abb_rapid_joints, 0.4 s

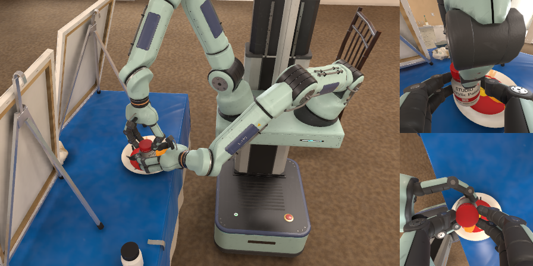R joints 113 -1 77 123 -35 55 73, 351 -500 152, 0 0 -100, -35 -94 -1, 40, tips 0 -32 176, 15 31 178, -15 30 178. L joints -44 77 5 72 55 58 -52, 353 -496 104, -47 -80 -37, -86 50 0, 52, tips 0 38 176, 15 -36 178, -15 -37 178. Torso joints 417. Camera 1223 -240 969, -75 -6 -65, -7 100 0
T_ROB_R: MoveAbsJ [113.2,-0.8,77.2,123.1,-35.3,54.8,72.8], vmax, fine, tool0;
T_ROB_R: g_MoveTo 39.9;
T_ROB_R: Set_thumb [0.0,-31.8,176.1];
T_ROB_R: Set_index [15.2,30.8,177.7];
T_ROB_R: Set_middle [-15.2,30.4,177.6];
T_ROB_L: MoveAbsJ [-43.6,77.2,4.7,72.3,54.9,58.3,-52.4], vmax, fine, tool0;
T_ROB_L: g_MoveTo 51.7;
T_ROB_L: Set_thumb [0.0,37.6,175.8];
T_ROB_L: Set_index [15.2,-36.3,178.3];
T_ROB_L: Set_middle [-15.2,-36.9,177.9];
Set_torso [416.9];

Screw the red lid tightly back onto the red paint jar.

T_ROB_R: MoveAbsJ [125.3,-5.8,85.8,123.2,-27.2,52.6,106.8], vmax, fine, tool0;
T_ROB_R: g_MoveTo 25.4;
T_ROB_R: Set_thumb [0.0,-12.6,170.1];
T_ROB_R: Set_index [15.2,16.0,173.9];
T_ROB_R: Set_middle [-15.2,14.6,173.0];
T_ROB_L: MoveAbsJ [-43.5,77.1,4.8,72.5,55.1,58.2,-52.7], vmax, fine, tool0;
T_ROB_L: g_MoveTo 36.7;
T_ROB_L: Set_thumb [0.0,17.5,170.5];
T_ROB_L: Set_index [15.2,-20.2,174.3];
T_ROB_L: Set_middle [-15.2,-20.5,174.2];
